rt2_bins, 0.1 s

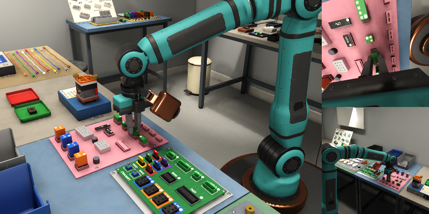R 641 -40 29, 0 0 -100, -96 -26 0, 16. Camera 838 751 512, -30 -84 -45, -94 34 0

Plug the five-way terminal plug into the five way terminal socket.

0 128 128 134 128 128 128 255
